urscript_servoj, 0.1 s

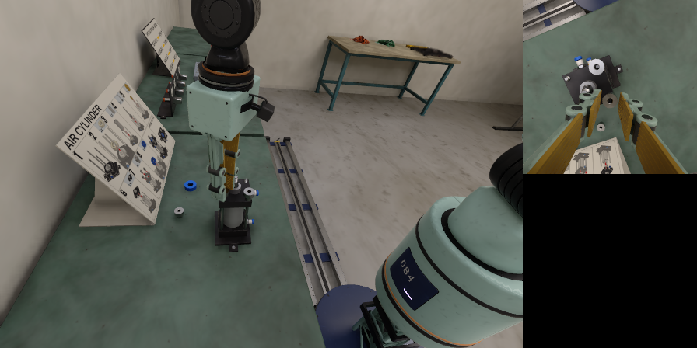R joints 15 27 120 0 34 -165, 639 -160 1040, 0 0 -100, 49 87 0, 32. Torso joints 157. Camera 660 254 1433, -19 -74 -64, -98 14 12
servoj([0.2555, 0.4673, 2.0879, -0.0067, 0.5890, -2.8836])
rq_move(208)
set_torso([0.157])

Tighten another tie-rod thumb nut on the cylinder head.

rq_move(233)
